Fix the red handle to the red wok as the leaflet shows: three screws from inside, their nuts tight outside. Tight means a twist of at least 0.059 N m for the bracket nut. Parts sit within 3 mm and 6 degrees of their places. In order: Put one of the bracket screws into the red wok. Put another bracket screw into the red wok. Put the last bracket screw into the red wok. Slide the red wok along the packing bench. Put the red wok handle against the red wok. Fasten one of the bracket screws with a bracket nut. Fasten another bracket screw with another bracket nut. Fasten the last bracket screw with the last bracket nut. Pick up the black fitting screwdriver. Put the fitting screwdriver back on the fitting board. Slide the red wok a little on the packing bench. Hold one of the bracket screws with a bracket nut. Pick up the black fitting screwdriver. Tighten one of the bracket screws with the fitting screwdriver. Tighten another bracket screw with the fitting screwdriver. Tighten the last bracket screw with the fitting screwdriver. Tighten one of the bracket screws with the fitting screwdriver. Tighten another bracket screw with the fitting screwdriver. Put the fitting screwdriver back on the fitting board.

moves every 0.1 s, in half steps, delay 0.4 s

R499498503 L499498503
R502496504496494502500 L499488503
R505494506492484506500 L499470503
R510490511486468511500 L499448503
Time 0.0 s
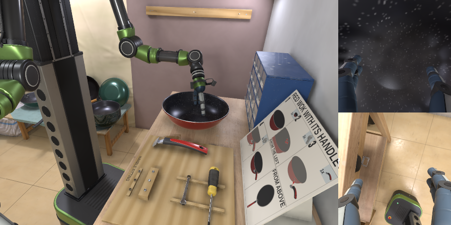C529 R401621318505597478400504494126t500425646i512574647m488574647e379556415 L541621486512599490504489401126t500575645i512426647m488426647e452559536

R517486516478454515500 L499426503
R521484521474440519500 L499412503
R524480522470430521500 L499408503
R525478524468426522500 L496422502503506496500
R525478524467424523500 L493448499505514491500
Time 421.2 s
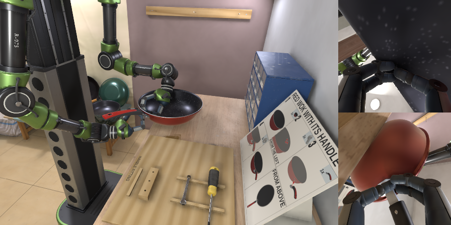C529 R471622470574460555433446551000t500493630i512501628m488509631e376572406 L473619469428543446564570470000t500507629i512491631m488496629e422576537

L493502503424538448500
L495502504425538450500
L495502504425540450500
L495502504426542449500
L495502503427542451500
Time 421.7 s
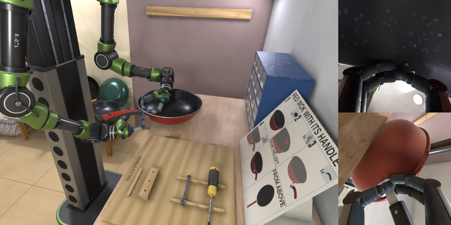C529 R471622470574460555433446551000t500493630i512501628m488508631e376572406 L472618469429541443569524432000t500507629i512491631m488497629e418575536

L497502504434540454500
L497502504441538460500
L496502502450532466500
L496502502460526473500
L496500502473516482500t500495497m500501499
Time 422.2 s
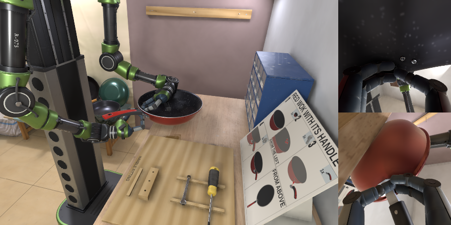C529 R471622470574460555433446551000t500493630i512501628m488509631e376572406 L472619470427538443544463418000t500507629i512491631m488498628e426577533

Lt500494497
Lt500493496i500509495m500502499
hold
hold
Lt500495497i500507496m500501499
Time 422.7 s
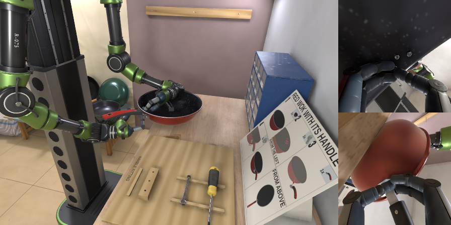C529 R471622470574460555433446551000t500493630i512501628m488509631e376572406 L472619470423537447511426434000t500507629i512491631m488498628e436577531

Lt500498499i500503499
L498500501t500501500i500499500m500499500
L498500501504498503500t500502500i500498500m500498500
L499498503514492511500t500504500i500496500m500496500
L501496502530482521500t500505500i500496500m500496500
L503496501550468536500i500498500m500494501
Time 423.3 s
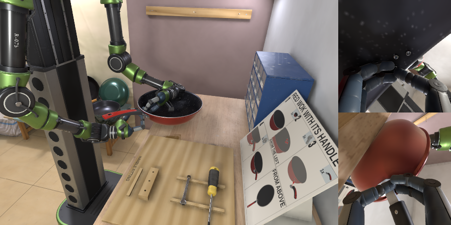C529 R471622470574460555433446551000t500493630i512501628m488509631e376572406 L472619470423536447509424435000t500507629i512491631m488498628e436577531

L503494501567456547500m500494502
L500496500578450556500t500501501
L501496497581446558500m500497501
L501496497584448559500
L503496496585448561500
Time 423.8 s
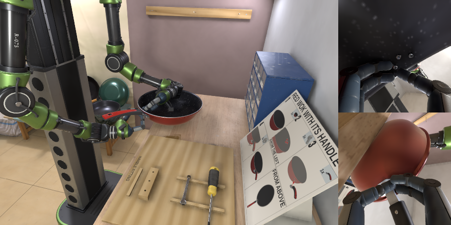C529 R471622470574460555433446551000t500493630i512501628m488509631e376572406 L472619470424536446525440424006t500512629i512487631m488492629e433577532

L503496496587450560500
L504498494587452560500
L505500496588454562500
L505502496588454562500
L505502497589456564500
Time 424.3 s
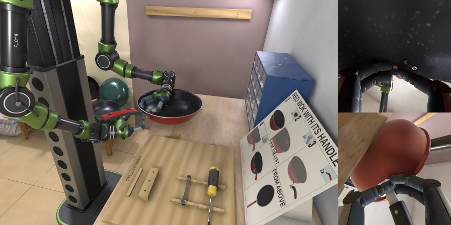C529 R471622470574460555433446551000t500493630i512501628m488508631e376572406 L472618470429539442565507424008t500513630i512487631m488488630e420576535

L505502497589456564500
L505504497588456567500
L505504497586456567500
L504506498579458562500
L501506497569462556500
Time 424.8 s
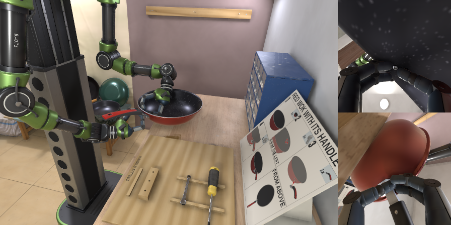C529 R471622470574460555433446551000t500493630i512501628m488508631e376572406 L473619469428542445566566465008t500513630i512488631m488488630e421576537

L499504498547474537500
hold
hold
hold
hold
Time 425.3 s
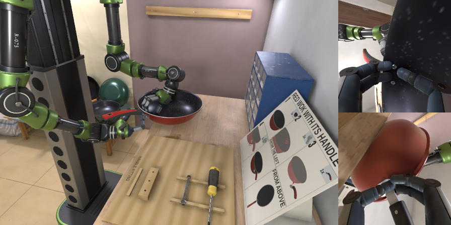C529 R471622470574460555433446551000t500493630i512501628m488509631e376572406 L474620469426540446526591532008t500513630i512488631m488488630e433577533

hold
L496498502t500498499i500502499m500501500
L494498501t500496498i500503498m500502499
Lt500495500i500505500m500505501
Li500505500m500504500
Lt500496501m500504501
L498498501t500499500i500500499m500500499
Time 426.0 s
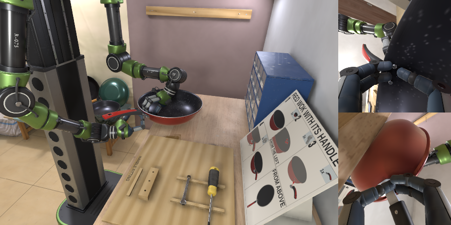C529 R471622470574460555433446551000t500493630i512501628m488509631e376572406 L473620469426540446520590539007t500512629i512488631m488489630e435577532

L498498501493504495500t500498498i500503498m500502499
L497498499486508489500
L497498499477514480500t500497498i500504498m500502499
L497498499466518472500m500502499
L497498499456524464500t500496498
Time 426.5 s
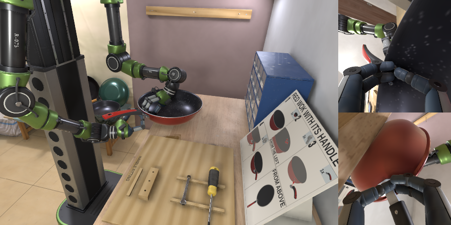C529 R471622470574460555433446551000t500493630i512501628m488509631e376572406 L473620469426540446520590539000t500508630i512491631m488493630e435577532

L496496500448530456500i500505498m500502499
L496496502440532449500
L496496502434534445500t500495497i500506497m500502499
L496496502428534443500
L495496503426534443500t500494497i500507496m500502499
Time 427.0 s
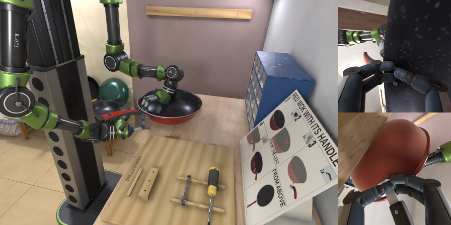C529 R471622470574460555433446551000t500493630i512501628m488509631e376572406 L473620469426541447536591520000t500508629i512491631m488495629e431577534

L495498503426534443500
L495498503427534444500t500493496i500508496m500502499
L495498504425534445500
L495500504426536447500
L495500503424536448500
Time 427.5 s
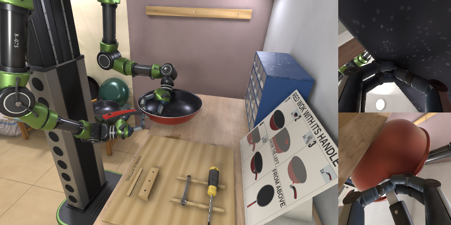C529 R471622470574460555433446551000t500493630i512501628m488509631e376572406 L473619469428543445567565464000t500508629i512491631m488497628e422576537

L493500503424538448500
L493502503424540448500
L495502504424542448500
L495502504424542448500
L495502504426542449500
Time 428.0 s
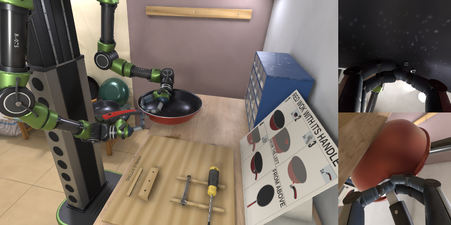C529 R471622470574460555433446551000t500493630i512501628m488509631e376572406 L472618469429540442566510426000t500508629i512492631m488497628e418575536

L495502504433540453500
L496502502440538458500
L496502502452532465500
L496500502462526472500
L496500502476518483500i500509494m500502499
